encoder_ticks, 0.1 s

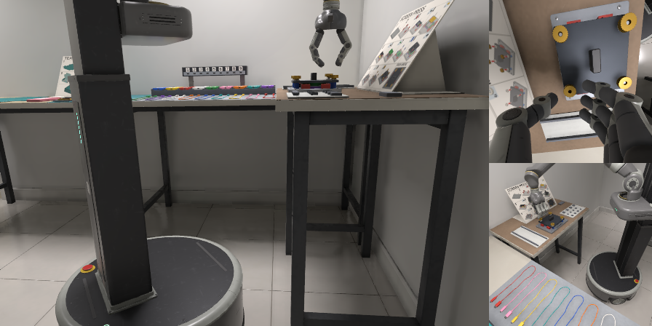R joints 24 50 26 79 -42 67 -141, 707 -83 959, 0 0 -100, -64 77 0, 41, tips 0 -36 176, 30 29 178, 0 29 178, -30 29 178. Torso joints 815. Base. Camera -258 -996 909, 52 82 -26, 84 -54 -2
2316,2618,2345,2943,1567,2805,449,41,0,-36,176,30,29,178,0,29,178,-30,29,178,815,0,0,2048

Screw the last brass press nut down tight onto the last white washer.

2327,2625,2364,2943,1547,2806,347,36,0,-32,175,30,28,178,0,28,178,-30,28,178,815,0,0,2048
